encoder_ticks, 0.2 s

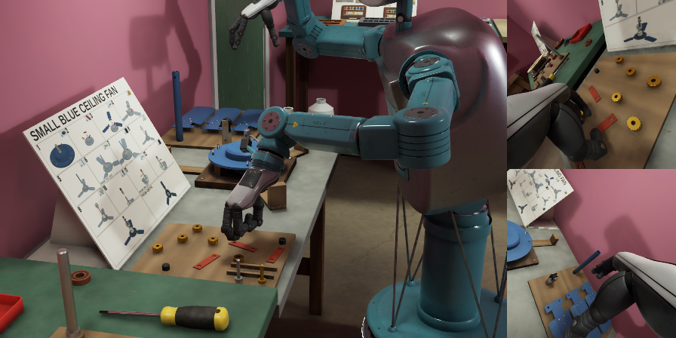R joints 99 43 -30 116 73 -115 39, 537 -231 272, 0 0 -100, 97 26 0, 96, tips 15 -12 123, 21 106 124, 4 106 125. L joints 93 81 -79 116 48 -87 95, 532 476 31, 0 0 -100, -54 -84 0, 15, tips 17 -26 106, 17 -68 107, 6 -43 74. Torso joints 97. Base. Camera 450 1633 616, 5 -93 -36, -100 -5 -2
3173,2539,1702,3372,2879,739,2496,96,15,-12,123,21,106,124,4,106,125,3100,2965,1149,3365,2589,1053,3125,15,17,-26,106,17,-68,107,6,-43,74,97,0,0,2048

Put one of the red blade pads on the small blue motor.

3175,2538,1702,3372,2879,738,2496,96,15,-12,123,21,106,124,4,106,125,3121,2959,1092,3356,2574,1080,3147,15,17,-26,106,17,-68,108,6,-43,74,96,0,0,2048
